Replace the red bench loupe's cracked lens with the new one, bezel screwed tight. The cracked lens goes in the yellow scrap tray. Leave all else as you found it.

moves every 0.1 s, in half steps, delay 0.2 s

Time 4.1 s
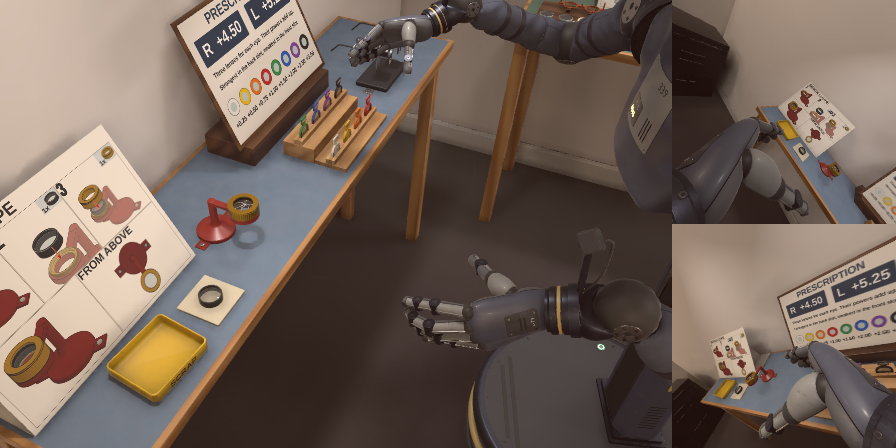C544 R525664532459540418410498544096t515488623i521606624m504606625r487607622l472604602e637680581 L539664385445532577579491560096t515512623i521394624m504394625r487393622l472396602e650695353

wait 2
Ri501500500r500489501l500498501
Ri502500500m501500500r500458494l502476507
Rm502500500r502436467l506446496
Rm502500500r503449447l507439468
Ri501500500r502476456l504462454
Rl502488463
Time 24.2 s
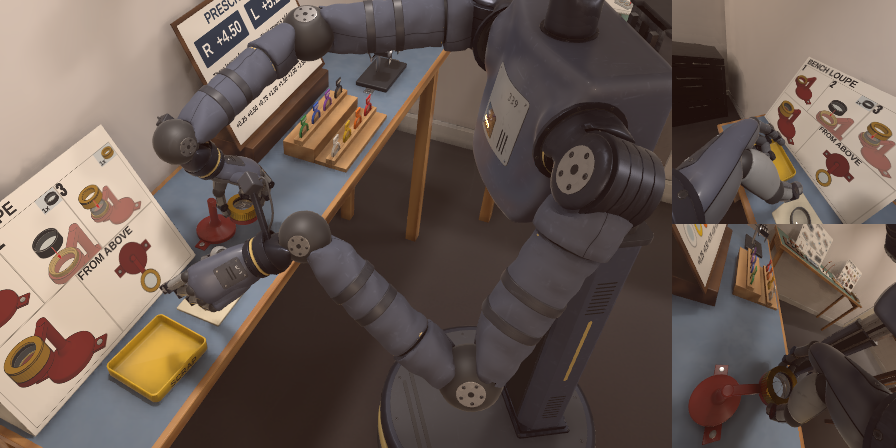C544 R459705471501600499578500562052t516512625i524579625m506579625r490542557l478542551e490637508 L445688411444564553569500573041t515492624i516415625m506456574r490460566l478461560e551701373

R500498500501404502500
R500500500501406502500
R500500500501406502500
R500500500498406501500
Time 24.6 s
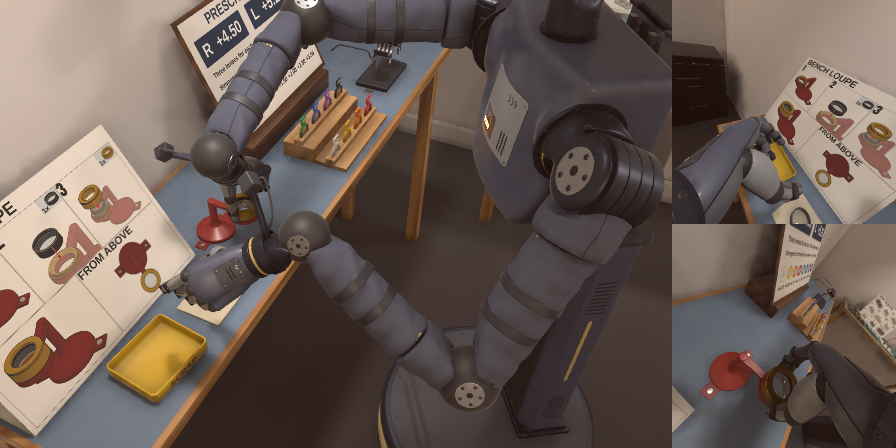C544 R459705471500600500518500598052t516513625i524579626m507579625r490542556l478542551e490630509 L445688411444564553569500573041t515492624i516415625m506456574r490460566l478461560e550701373

R500498500498406501500
R501498502500406500500
R501500502500406500500
R501500502498406501500
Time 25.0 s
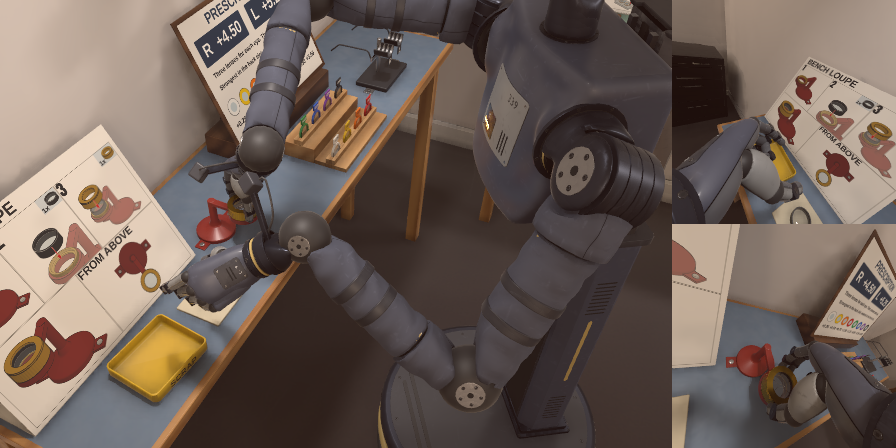C544 R459705470500600500449500586052t516513625i524579626m506580625r490542556l478542551e491623517 L445688411444564553569500573041t515492624i516415625m506456574r490460566l478461560e550701373

R501498502498406501500
R501498502500406500500
R501500502500408500500t499525495i499488498r500501500
R503500501498422501500e526504574
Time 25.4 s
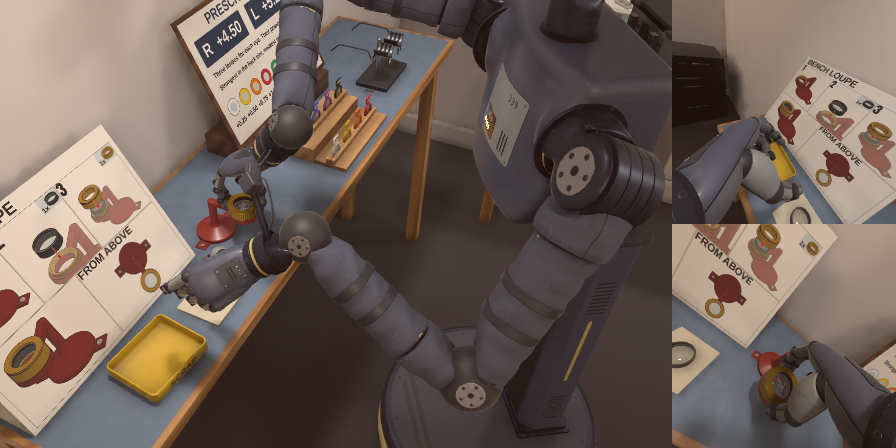C544 R459705470500600500405500531052t516513625i524579626m507579625r490542556l478542551e494617530 L445688411444564553569500573041t515492624i516415625m506456574r490460566l478461560e550701373

R501498502498442501500
R501498502497468499500
hold
hold
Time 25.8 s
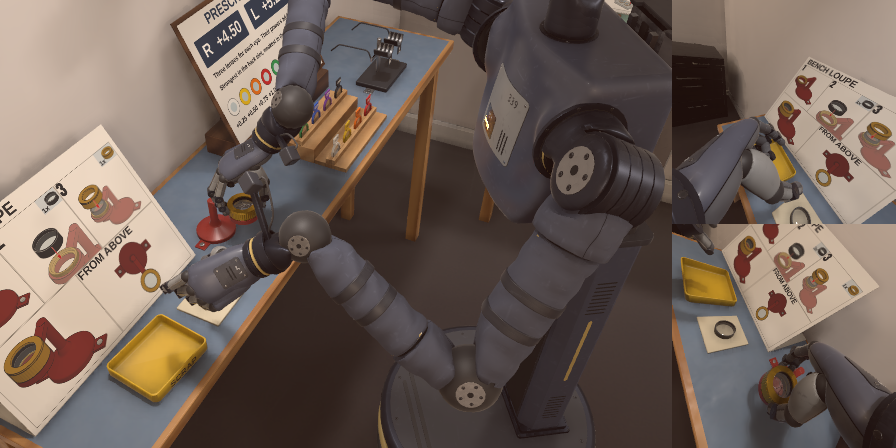C544 R459705470500600501402500479052t515513624i524580625m507580625r490543556l478542551e499617544 L445688411444564553569500573041t515492624i516415625m506456574r490460566l478461560e550701373

R501498502500500500500
hold
Rt500518497i499491499m500491498
Rt500506500i500497500m500497500
R501498502500504500500t500499500i500501500m500501500
R501500502500512500500t500498500i500502500m500502500
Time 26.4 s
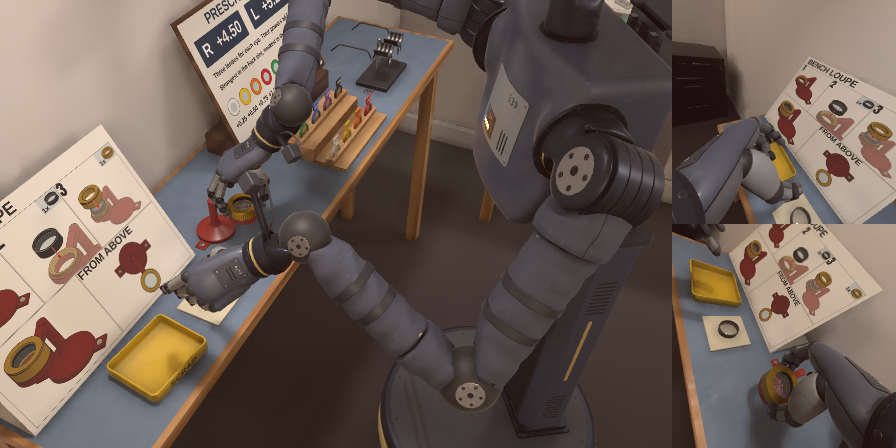C544 R459705470500600500403500477052t515513624i524580625m507580625r490543556l478542551e499617545 L445688411444564553569500573041t515492624i516415625m506456574r490460566l478461560e550701373

R500500500500522500500t500497500i500503500m500503500
R500500500499544498500t500496500i500504500m500504500
R500500500500564500500t500494500i500505500m500505500r500498503l500499504
R501500497500578500500t500496500i499504500r500499503l500499503
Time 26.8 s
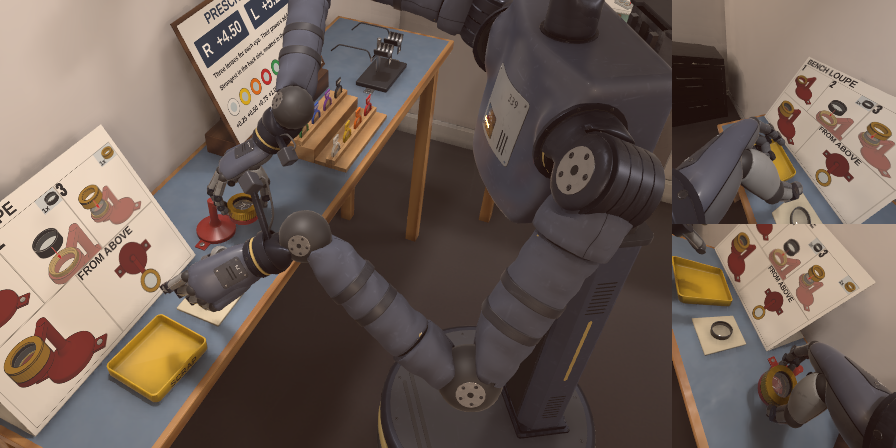C544 R459705471500600500400500491058t515510624i524583625m507583625r490543556l478542551e499617543 L445688411444564553569500573041t515492624i516415625m506456574r490460566l478461560e550701373

R501500497500586500500t500498500r500498506l501498506
R499500498500590500500l500500503
R500500500500590500500l500500503
R502500499502590499500r500500502l500500502
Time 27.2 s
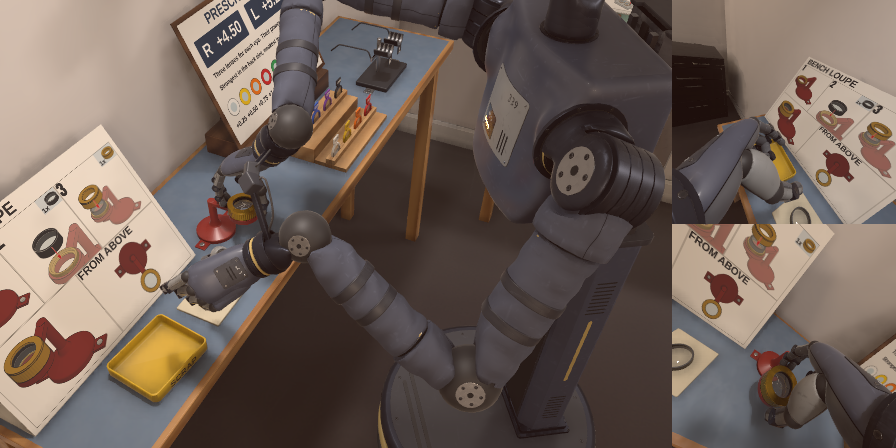C544 R459705471500600499418500557067t515506624i524588626m507588625r490541562l478540556e493622528 L445688411444564553568500573041t515492624i516415625m506456574r490460566l478461560e550701373

R502500499502590499500t500501500r500500502
R500500500502590499500r500500502e493522445
R500500500502590499500r500500502l501500501e497508447
R500500500500590500500
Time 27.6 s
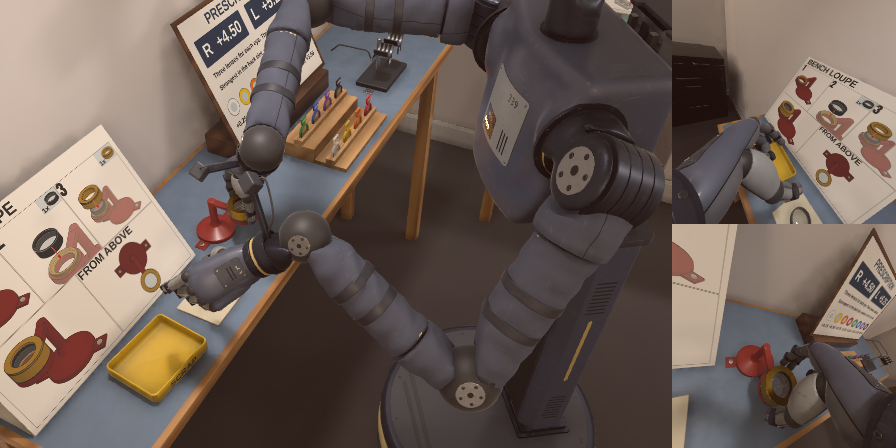C544 R459705471500600500474500597067t515506624i523588626m507588625r490541564l478540558e490628516 L445688411444564553568500573041t515492624i516415625m506456574r490460566l478461560e550701373

R500500500500588500500
R500500500500588500500l500499501
R498500501500590500500
R500500500500590500500
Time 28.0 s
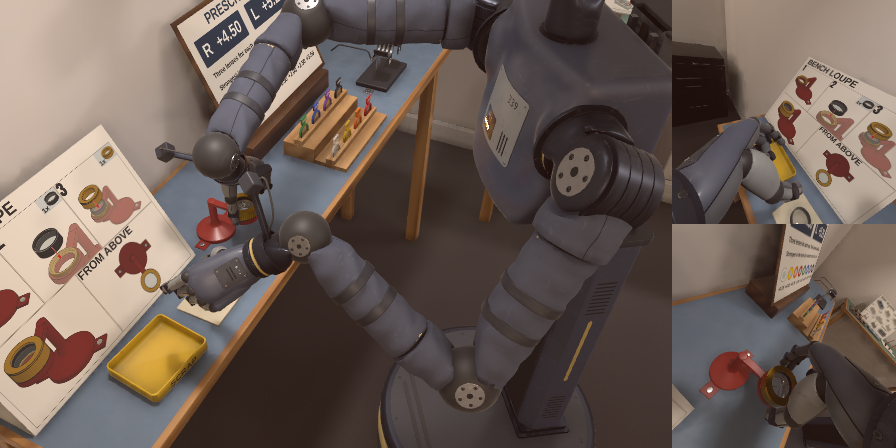C544 R459705470500600500533500594067t515506624i524588626m507588625r490541565l479540559e490631509 L445688411444564553568500573041t515492624i516415625m506456574r490460566l478461560e550702373

R500500500500588500500
R500500500500588500500
R499500503500588500500
R499500503500590500500
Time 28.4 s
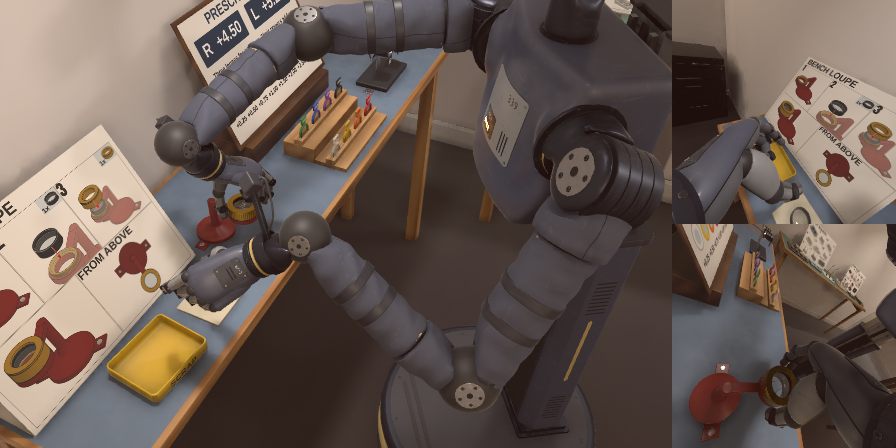C544 R459705470500600500586500551067t515506624i524588626m507588625r490541566l478539560e490637508 L445688411444564553569500573041t515492624i516415625m506456574r490460566l478461560e550702373

R501500502500590500500e506504561
R501500502500588500500
R500500500498588501500
R500500500498590501500
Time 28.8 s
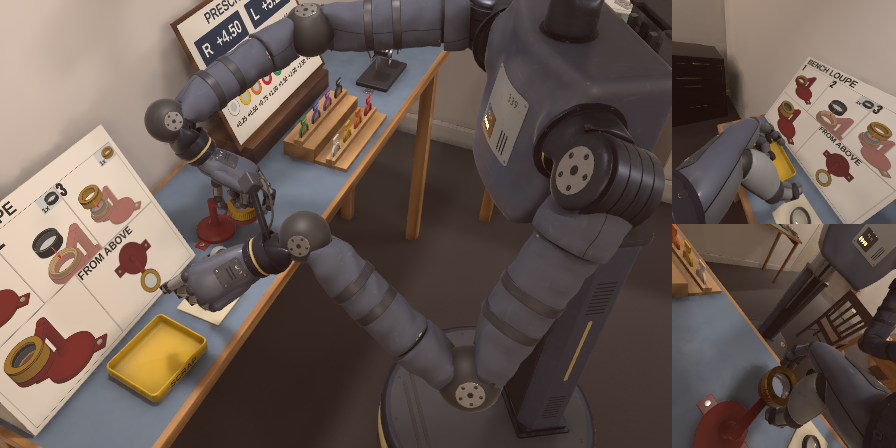C544 R459704471501600500599499484067t515506624i523588626m507588625r490541566l478539560e491640517 L445688411444564553569500573041t515492624i516415625m506456574r490460566l478461560e550701373

R501498502498590501500
R501500502500590500500
R502500499500590500500
R502500499499590503500
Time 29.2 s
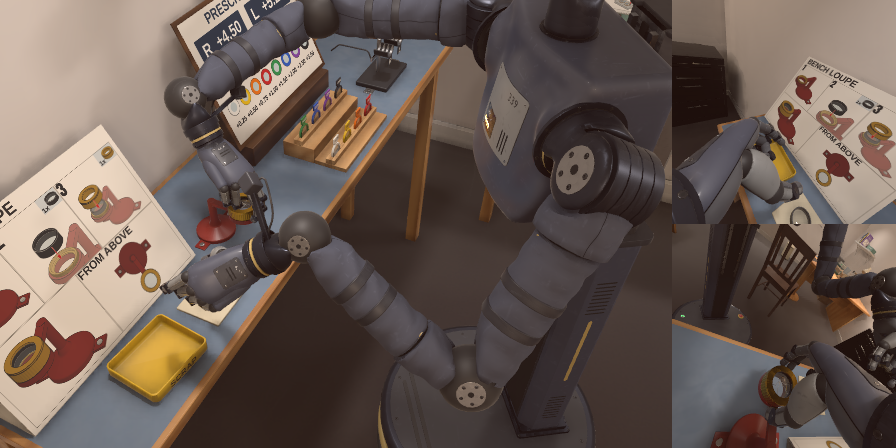C544 R459705471501600501559500419067t515506624i523588626m507588625r490541566l478539560e496640540 L445688411444564553569500573041t515492624i516415625m506456574r490460566l478461560e551701373

R501500502499586503500e535470570
R503498501499574503500 Le497502502
R502498499498558501500
R502500499498532501500e507478515
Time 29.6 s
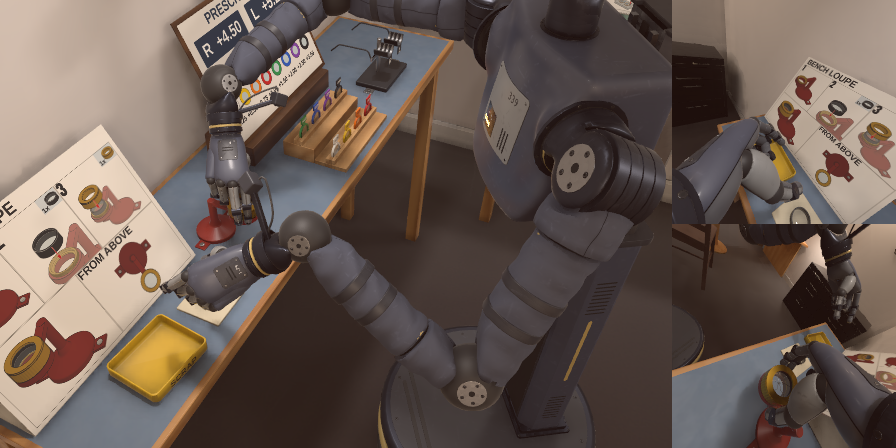C544 R459704471500600501499501400066t515506624i523588626m507588625r490541566l478539560e503635554 L445688411444564553569500573041t515492624i516415625m506456574r490460566l478461560e551701373

hold
hold
hold
Rt500504500i500496500m499496500
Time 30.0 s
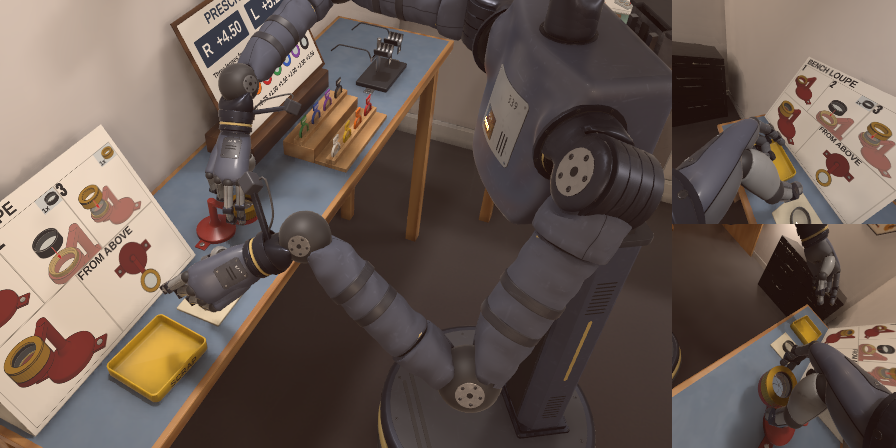C544 R459704471500600500485500401066t515506624i524588626m507588625r490541566l478539560e504632556 L445688411444564553569500573041t515492624i516415625m506456574r490460566l478461560e550702373

R500502500500498500500t500512500i500489500m499488500
R500502500500496500500i500489500
R502500499500490500500t500504500i500499500m500498500
R502500499500476500500t501511499i500497500m500497499r500500498l501501498
R500500500500458500500t501520497i499493499m500493498r500500497
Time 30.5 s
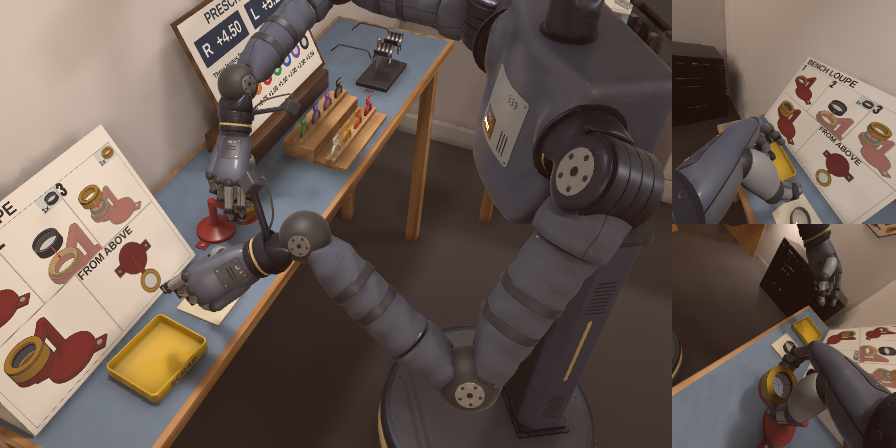C544 R459705470500600500489500401054t515512625i524581626m506580626r490541566l478539560e504633556 L445688411444564553569500573041t515492624i516415625m506456574r490460566l478461560e550702373

R500500500500434500500t501523496i499490499m500491497l501501497
R502500499502416499500t501524496i499487498m500488497r500500497
R501498497500408500500m500487497r500500497l500500498
R501498497500406500500l500500498
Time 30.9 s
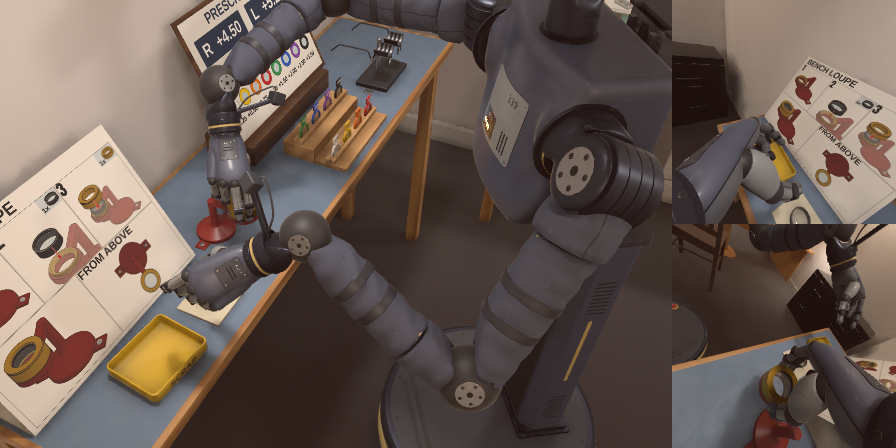C544 R459705471500600500526500404052t515514624i523581626m506581625r490541563l479540557e501637551 L445688411444564553569500573041t515492624i516415625m506456574r490460566l478461560e550702373

R502498499500406500500r500500497l500500498
R502498499501406502500
R502498499501406502500r500501497l500501498
R502498499503406501500
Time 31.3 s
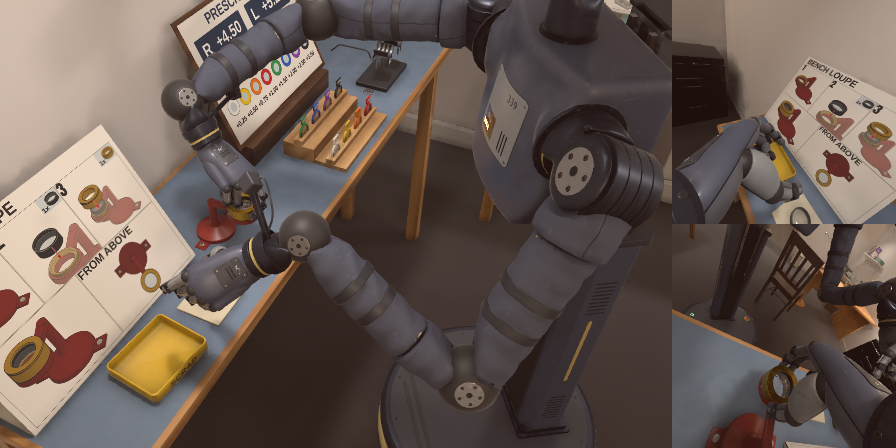C544 R459705471500600499588500452052t515514625i524580625m506580625r490541559l479540554e493641529 L445688411444564553568500573041t515492624i516415625m506456574r490460566l478461560e550702373

R502498499503406501500
R502498499503406501500m501489498r500501498l500501498
R501498502503406501500
R501498502503406501500t499525495r500501499
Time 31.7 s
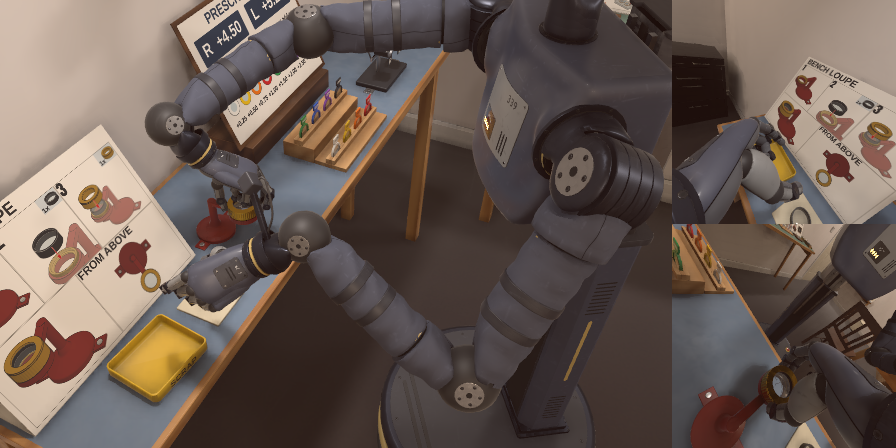C544 R459705470500600499599500513052t516513625i524580625m506579625r490541557l478541553e491640515 L445688411444564553568500573041t515492624i516415625m506456574r490460566l478461560e550702373

R501498502501406502500e497474481
R501498502501406502500
R501498502501404502500
R500498500501404502500
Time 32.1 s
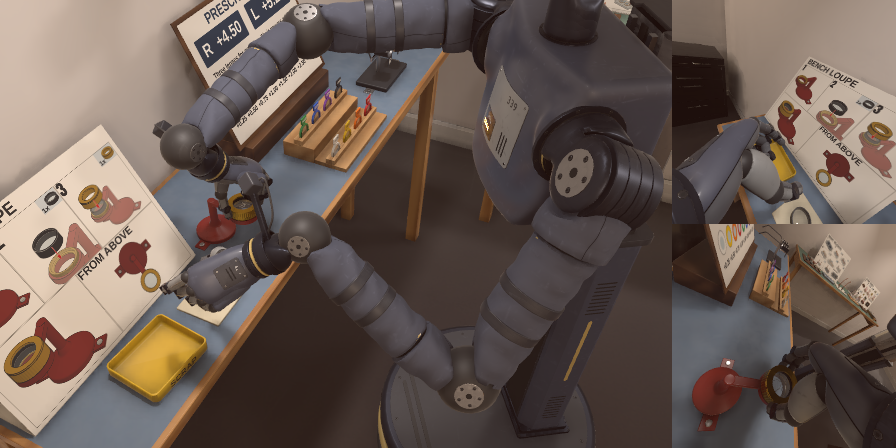C544 R459705470500600499566500575052t516513625i524580625m507580625r490542556l478542551e490636508 L445688411444564553569500573041t515492624i516415625m506456574r490460566l478461560e550702373

R501498502501406502500
R501498502501406502500
R500498500501406502500
R499498503500406500500
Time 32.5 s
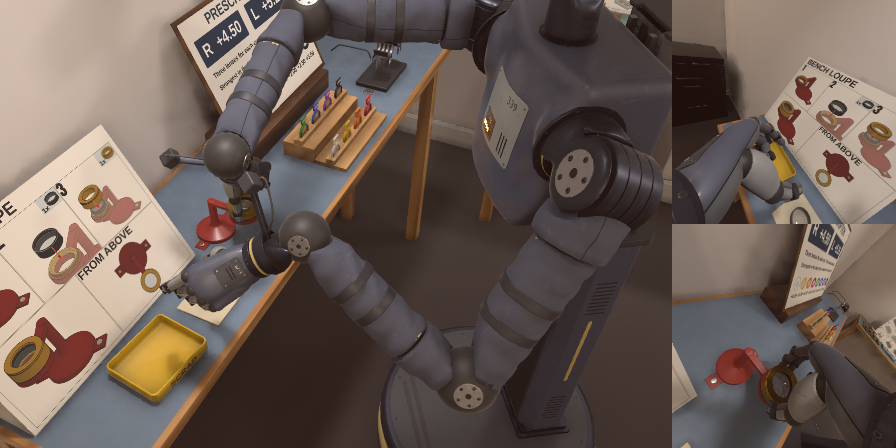C544 R459705470500600500500500600052t516514624i524580625m507580625r490542556l478542551e490630511 L445688411444564553569500573041t515492624i516415625m506456574r490460566l478461560e550702373

R501498502498406501500e508458550
R501498502498406501500
R501498502500406500500
R500498500500406500500
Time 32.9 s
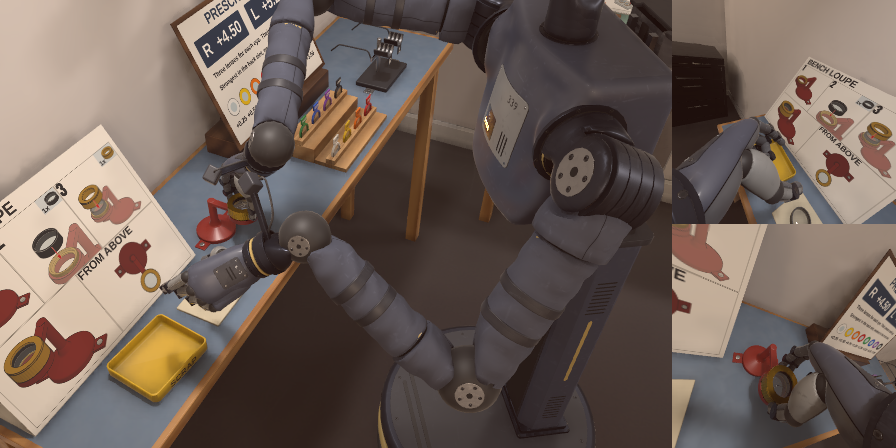C544 R459705470500600500434500575052t515514624i524580625m507580626r490542556l478542551e491622520 L445688411444564553569500573041t515492624i516415625m506456574r490460566l478461560e550702373

R500498500498406501500
R501498502498408501500
R501498502498422501500
R500498500497442499500e521510555
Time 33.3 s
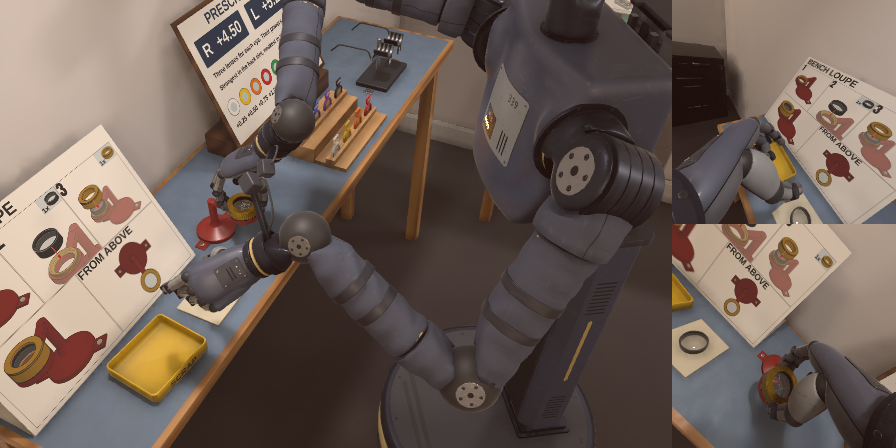C544 R459705470500600501401500513052t514514624i524580625m507580626r490542556l478542551e495617534 L445688411444564553569500573041t515492624i516415625m506456574r490460566l478461560e550701373

R500498500497468499500t502524496
hold
R500498500498498501500
hold
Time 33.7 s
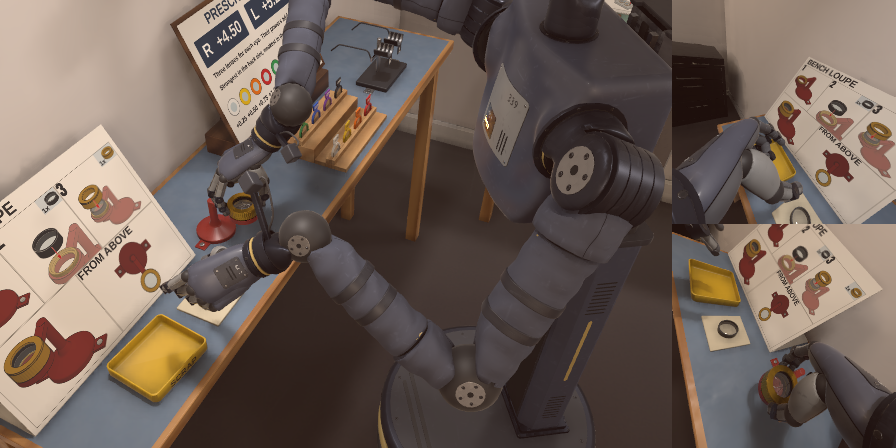C544 R459705471500600500403500477052t515514624i524580625m507580626r490542556l478542551e499618545 L445688411444564553569500573041t515492624i516415625m506456574r490460566l478461560e550701373

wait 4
R500496500
hold
R500496500500500500500
hold
hold
Rt501513499i499494500m500494499
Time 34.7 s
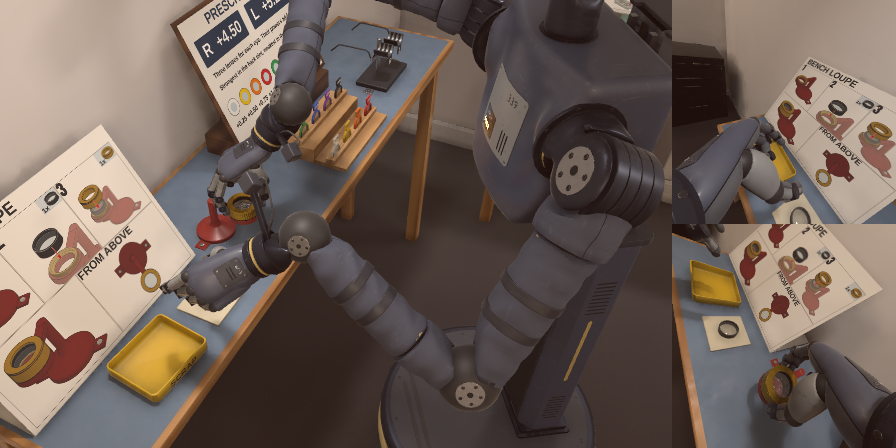C544 R459704471500600500403500477052t515513624i524580625m507580626r490542556l478542551e500618546 L445688411444564553569500573041t515492624i516415625m506456574r490460566l478461560e550701373

R500498500500504500500t500501500i500501500m500499500
R502498499500512500500t500499500i500502500m500502500
R502498499500522500500t500498500i500503500m500503500
R502498499500542500500t500497500i500504500m500504500
R500500500500564500500t500494500i500506500m500506500r500499502l500499501
R500502500500580500500i500504500m500504500r500497503l500500503
